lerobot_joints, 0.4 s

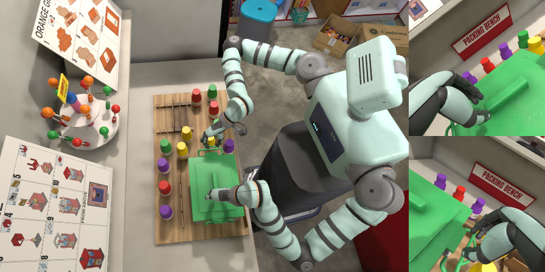R joints 71 61 -60 130 74 -95 128, 468 -109 172, 4 30 -95, 99 -15 0, 26, tips 13 20 105, 18 59 105, 3 59 105. L joints 51 31 -24 117 78 -120 91, 504 83 184, -3 -21 -98, -99 15 0, 20, tips 12 -22 104, 16 -56 106, 4 -55 105. Torso joints 237. Base. Camera 617 286 1109, -12 -42 -90, -97 25 1
{"right_j1.pos": 70.6, "right_j2.pos": 60.8, "right_j3.pos": -60.2, "right_j4.pos": 130.0, "right_j5.pos": 74.3, "right_j6.pos": -94.9, "right_j7.pos": 128.3, "right_grip.pos": 32, "right_thumb_x.pos": 12.6, "right_thumb_y.pos": 20.2, "right_thumb_z.pos": 104.8, "right_index_x.pos": 17.8, "right_index_y.pos": 58.6, "right_index_z.pos": 105.4, "right_middle_x.pos": 3.5, "right_middle_y.pos": 58.6, "right_middle_z.pos": 105.0, "left_j1.pos": 50.6, "left_j2.pos": 30.5, "left_j3.pos": -24.1, "left_j4.pos": 116.8, "left_j5.pos": 78.4, "left_j6.pos": -120.4, "left_j7.pos": 90.9, "left_grip.pos": 25, "left_thumb_x.pos": 12.1, "left_thumb_y.pos": -22.5, "left_thumb_z.pos": 104.3, "left_index_x.pos": 16.4, "left_index_y.pos": -55.6, "left_index_z.pos": 105.9, "left_middle_x.pos": 3.7, "left_middle_y.pos": -55.4, "left_middle_z.pos": 104.5, "t1.pos": 236.7, "forward.pos": 0.0, "left.pos": 0.0, "turn_left.pos": 0.0}

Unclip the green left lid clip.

{"right_j1.pos": 82.3, "right_j2.pos": 46.6, "right_j3.pos": -64.0, "right_j4.pos": 120.4, "right_j5.pos": 82.0, "right_j6.pos": -105.4, "right_j7.pos": 136.0, "right_grip.pos": 32, "right_thumb_x.pos": 12.7, "right_thumb_y.pos": 20.0, "right_thumb_z.pos": 104.8, "right_index_x.pos": 17.7, "right_index_y.pos": 58.7, "right_index_z.pos": 105.4, "right_middle_x.pos": 3.5, "right_middle_y.pos": 58.8, "right_middle_z.pos": 105.1, "left_j1.pos": 42.7, "left_j2.pos": 36.5, "left_j3.pos": -12.2, "left_j4.pos": 117.9, "left_j5.pos": 84.0, "left_j6.pos": -114.4, "left_j7.pos": 80.0, "left_grip.pos": 26, "left_thumb_x.pos": 12.2, "left_thumb_y.pos": -22.0, "left_thumb_z.pos": 104.4, "left_index_x.pos": 17.4, "left_index_y.pos": -56.6, "left_index_z.pos": 104.9, "left_middle_x.pos": 3.7, "left_middle_y.pos": -55.4, "left_middle_z.pos": 105.5, "t1.pos": 236.1, "forward.pos": 0.0, "left.pos": 0.0, "turn_left.pos": 0.0}
